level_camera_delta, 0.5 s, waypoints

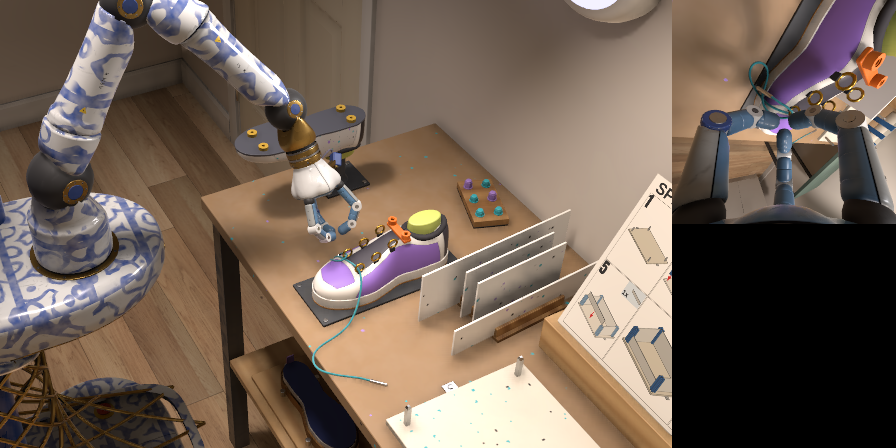R 22 1219 1408, 37 87 -34, 49 -49 -72, 12, tips 0 -14 133, 12 7 133, -12 7 133. Base. Camera 1313, 1 65 76, 100 -2 0

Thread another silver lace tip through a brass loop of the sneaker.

R491532519485520473501t500500500i499500500m500500499 B500500500
